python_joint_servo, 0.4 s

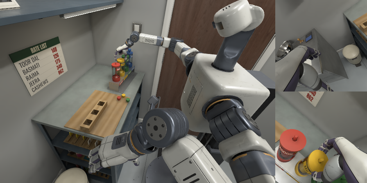R joints 61 83 -57 84 84 -57 6, 550 -572 1093, 1 1 -100, 100 -8 1, 58, tips 15 11 124, 24 85 126, 6 83 125, -10 42 56, -22 42 51. L joints 121 88 -97 140 -100 82 -127, 399 310 1185, 0 0 -100, -100 0 0, 96, tips 15 12 123, 21 -106 124, 4 -106 125, -13 -107 122, -28 -104 102. Torso joints 779. Base. Camera 350 499 1589, 2 -79 -61, -99 -9 7
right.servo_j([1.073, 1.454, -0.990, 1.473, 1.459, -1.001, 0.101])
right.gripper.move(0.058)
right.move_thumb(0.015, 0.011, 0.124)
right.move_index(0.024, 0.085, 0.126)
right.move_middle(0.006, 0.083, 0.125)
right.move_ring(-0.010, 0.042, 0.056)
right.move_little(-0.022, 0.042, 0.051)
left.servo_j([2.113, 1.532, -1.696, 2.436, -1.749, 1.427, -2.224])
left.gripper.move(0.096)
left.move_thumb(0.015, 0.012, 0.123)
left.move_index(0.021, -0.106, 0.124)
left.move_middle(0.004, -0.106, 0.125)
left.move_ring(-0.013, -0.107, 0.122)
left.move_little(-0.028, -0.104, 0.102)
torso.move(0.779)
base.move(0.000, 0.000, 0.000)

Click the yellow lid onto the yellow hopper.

right.servo_j([1.038, 1.443, -1.007, 1.453, 1.464, -0.953, 0.092])
right.gripper.move(0.043)
right.move_thumb(0.017, 0.044, 0.117)
right.move_index(0.022, 0.067, 0.123)
right.move_middle(0.006, 0.065, 0.121)
right.move_ring(-0.011, 0.042, 0.056)
right.move_little(-0.021, 0.042, 0.051)
left.servo_j([2.110, 1.516, -1.698, 2.430, -1.752, 1.427, -2.214])
